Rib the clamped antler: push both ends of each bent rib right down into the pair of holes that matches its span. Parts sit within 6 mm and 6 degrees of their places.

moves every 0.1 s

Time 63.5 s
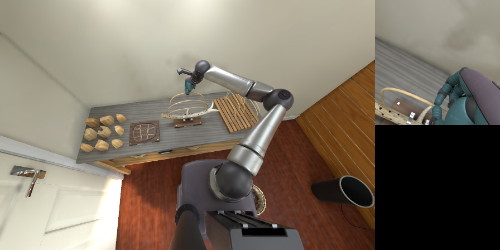C560 R499651395477593472484524596000t517536607i519551607m507545562r490543556l478541551e590596330 E500560

hold
Rt501506496i501497499
Rt501505497
hold
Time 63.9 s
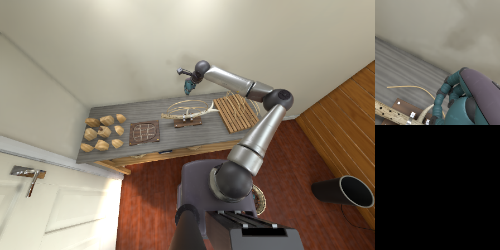C560 R499651394477593472484524596000t518538606i520550606m507545562r490543556l478541551e590596330 E500560

Ri500497499
hold
hold
Rt500503499i500499500
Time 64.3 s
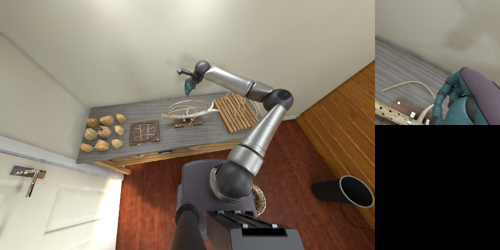C560 R499651394477593472484524596000t518538606i520549606m507545562r490543556l478541551e590596330 E500560

Rt500502499m500499502r500500502l500500502
Rm500499504r500499503l501499503
Ri500499500m500499504r500499503
Rm500500503r500499502l501499502
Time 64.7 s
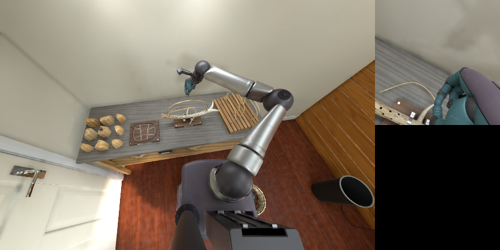C560 R499651394477593472484524596000t517538606i520550607m507544566r490542559l479540553e590596330 E500560

Rm500500502
Rr500500501l500500501
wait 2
Rm500500501
R500504501499502499500t500501499i500501500r500499501
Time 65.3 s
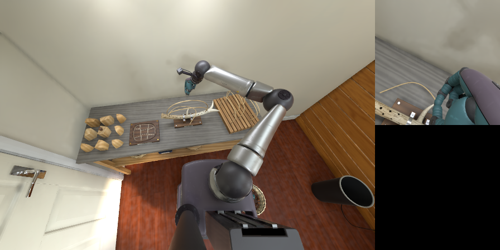C560 R499651394477593472484524596000t517538606i520550607m507544567r490542560l478540555e590596330 E500560

R501514505497506497500t500498500i499506501m500500502r500500502l500500502
R501526511495510495500t500493502i498512501m500499504r500500503
R501537515493514493500t500492501i498513501m500499504r500500503
R502543518492517491500m500499504l500500502
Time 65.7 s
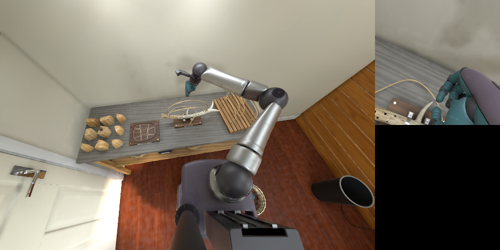C560 R499659398478593469495530595004t517533607i518560608m507543571r490541563l478540556e586597334 E500560

R502545519492518491500t500497499r500500502
R502545519492518491500m499501502l500500502
R502545519492518491500i500499500r500500502
R502545519491518490500i500499500r500499501
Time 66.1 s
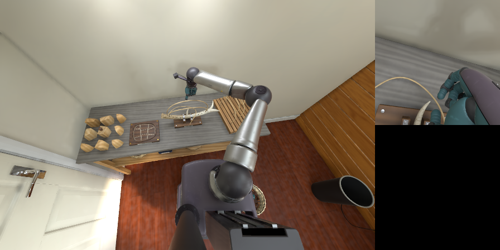C560 R500675405481591464519539590009t517530606i517564608m506543574r490541565l478540559e574602341 E500560

R502546520491518490500l501499501
R502545520492518491500
R502545519492517491500
R502541517493516492500
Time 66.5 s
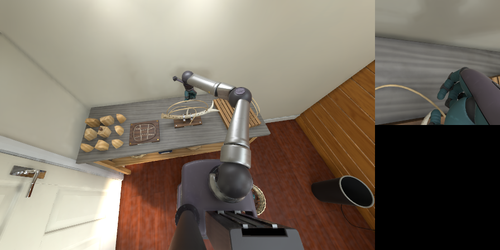C560 R501691412482589458542546578009t517530606i518564608m506543574r490540566l479539560e559610347 E500560

R502535514494513493500
R502524510496510495500
R502513504
hold
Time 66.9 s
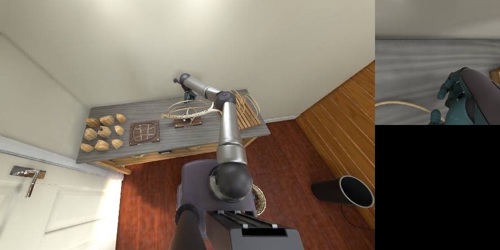C560 R501701416483587454555547569009t517530606i518564608m506543574r490540566l479539560e547618348 E500560

R501500499
hold
hold
R500506494500500500500
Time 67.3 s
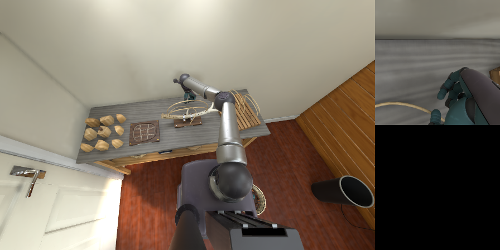C560 R501702416483587454556547569009t517530606i518564608m506543574r490540566l479539560e546618349 E500560

R500513488
R501519484
R502517486
R501511490
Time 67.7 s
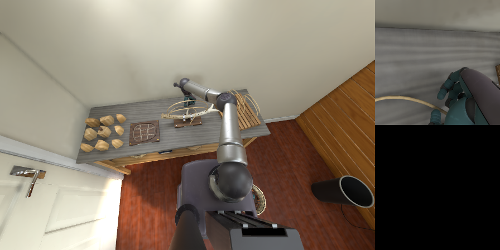C560 R501708411483587454556547569009t517530606i518564608m506543574r490540566l479539560e549620348 E500560

hold
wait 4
R502499499
R503499499
hold
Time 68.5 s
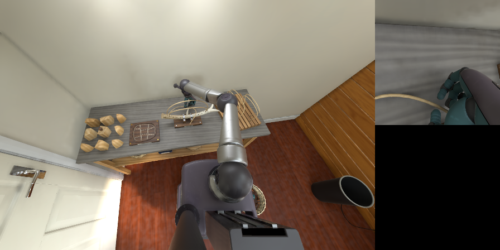C560 R501708411483587454556547569009t517530606i518564608m506543574r490540566l479539560e550620348 E500560

hold
hold
Rt501505500i501494500
hold
Rt500504500
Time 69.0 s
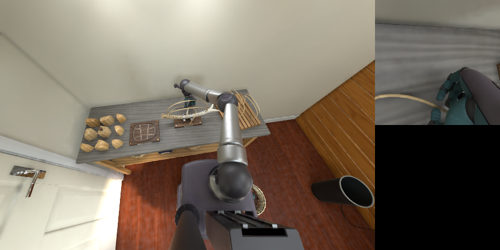C560 R502708411483587454556547569003t518533606i518560608m506543574r490540566l479539560e550620348 E500560

Rt500502500i501494499
Ri501494500
Rt500502500
Rt500502500i500496500
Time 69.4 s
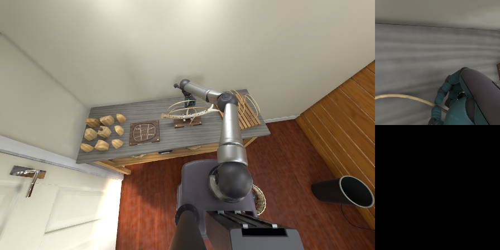C560 R502708411483587454556547569000t518536606i519554608m506544574r490540566l479539560e550620348 E500560

Rt500503500
Rt500503500
Rt500500499i500499499
Rt500502498i501496498m500500499r500500499l500500499
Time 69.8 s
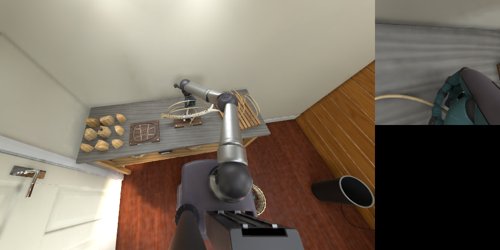C560 R502708411483587454556547569000t518537607i519553609m506544574r490540566l479539560e550620348 E500560

Rt500503498i501495497m501500497r500500497l500500497
hold
Rt500504498m500500497r500500497l501500497
R501498500m500500497r500500497l501501498
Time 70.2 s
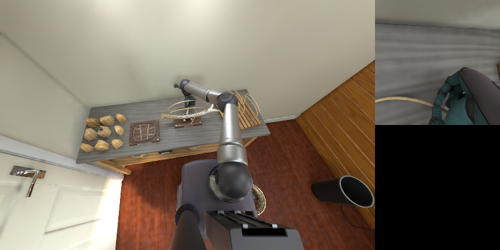C560 R502708411483587454556547569000t518537606i519552608m507544571r490540563l479539557e550620348 E500560

R501492504501498501500t500503498i500497498m500500497l500501498
R500483508502496502500t500502499m500500497r500501498
R499474512504494503500i500498499m500500499e506492499
R498467513505492504500r499501501l500500501
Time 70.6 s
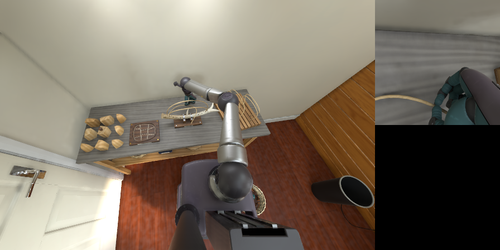C560 R501704413483588455552546572000t518536607i519552608m507544568r491541560l479540555e551618348 E500560

R496464511505491505500t500502499m500500502
R495462508505491505500r500500502
R494462505505491505500i500499499m500500502l501499501
R493462503505491505500m500500502r500499502l501499501
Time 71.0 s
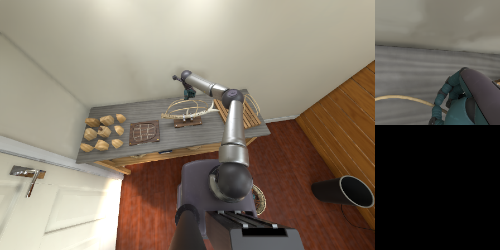C560 R499691417483590459541544580000t518536607i519552608m507544570r490541562l479540556e555612348 E500560

R493461501505491505500t500501499
R494461499505491505500l500500501
R494461496505491505500
R495462494505491505500t500501500m500500501
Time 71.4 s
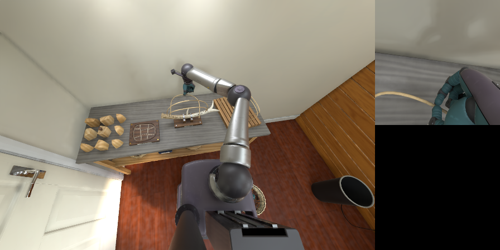C560 R497678418482591463530541586000t517536606i519552608m507543571r490540563l479539557e560605346 E500560

R495462491505491505500
R496462490505491505500
R497462488505491505500
R498463486504491505500i500499500r500500501
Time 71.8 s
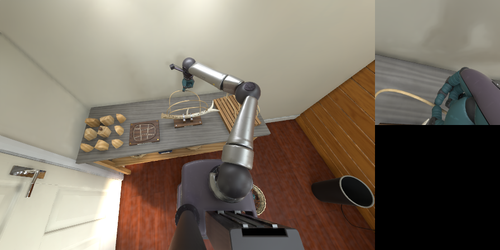C560 R495665415481592467517537591000t517536607i519552608m507543572r490540563l479539557e566599343 E500560

R499464484504491505500
R500465482505490506500
R501466480506490506500
R503467479506490506500e527493486
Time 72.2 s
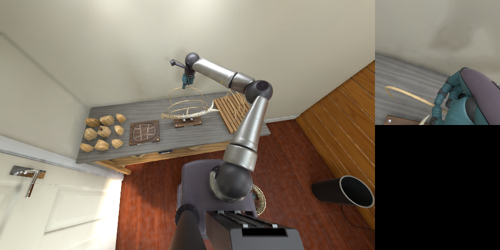C560 R494653409478593470504532595000t518537607i519552608m507543572r490540564l479539557e574593339 E500560

R504471479505490505500
R504476481504491505500
R503485487503494503500l500500501
hold
